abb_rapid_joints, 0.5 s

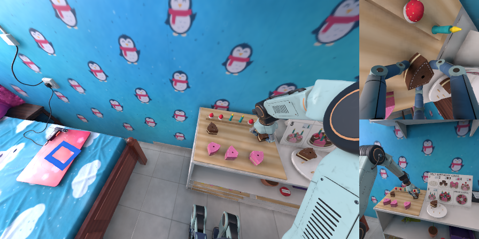R joints 6 22 103 -38 37 119, 508 -148 59, 17 -40 -90, -13 -91 39, 47, tips 0 -31 146, 27 16 147, -28 16 146. Torso joints 149. Base. Camera 59 226 615, 63 14 -77, 21 -98 0
MoveAbsJ [5.5,21.9,102.7,-37.6,37.3,119.4], vmax, fine, tool0;
g_MoveTo 47.0;
Set_thumb [0.0,-31.2,146.3];
Set_index [27.2,15.6,146.5];
Set_middle [-27.8,15.8,146.4];
Set_torso [149.1];
Set_base [0.0,0.0,0.0];

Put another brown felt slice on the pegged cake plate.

MoveAbsJ [16.6,12.8,113.2,-22.6,25.8,80.1], vmax, fine, tool0;
g_MoveTo 32.0;
Set_thumb [0.0,-27.8,145.3];
Set_index [23.3,13.3,145.3];
Set_middle [-23.5,13.4,145.1];
Set_base [-0.1,0.2,0.0];
